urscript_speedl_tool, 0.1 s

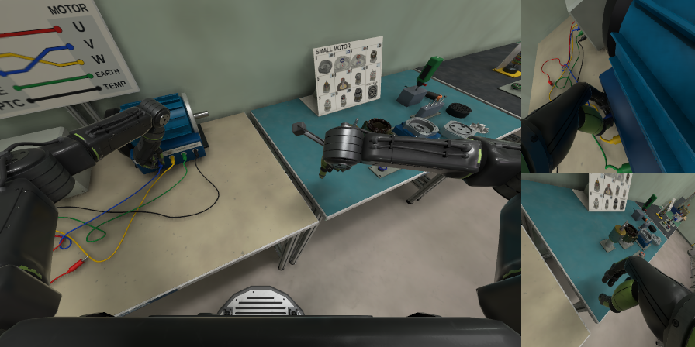R 195 441 358, -6 100 4, 62 0 78, 21, tips 15 28 124, 24 64 125, 6 65 125, -10 40 66, -21 39 60. L -378 524 465, 11 98 17, 87 -18 47, 6, tips 11 -36 124, 22 -56 125, 8 -58 125, -10 -43 56, -22 -42 51. Base. Head 0 52. Camera 584, 0 78 62, 100 0 0

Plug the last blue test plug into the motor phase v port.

speedl(in_tool([0.003, -0.002, 0.000, 0.00, 0.00, 0.00]), a=5) # right
rq_move(198) # right
set_thumb([0.000, 0.000, 0.000]) # right
set_index([0.000, 0.000, 0.000]) # right
set_middle([0.000, 0.000, 0.000]) # right
set_ring([0.000, 0.000, 0.000]) # right
set_little([0.000, 0.000, 0.000]) # right
speedl(in_tool([-0.020, -0.001, 0.000, 0.02, -0.06, 0.09]), a=5) # left
rq_move(255) # left
set_thumb([0.000, 0.000, 0.000]) # left
set_index([0.000, 0.000, 0.000]) # left
set_middle([0.000, 0.000, 0.000]) # left
set_ring([0.000, 0.000, 0.000]) # left
set_little([0.000, 0.000, 0.000]) # left
set_base([0.005, 0.002, -0.01])
set_head([0.00, 0.00])
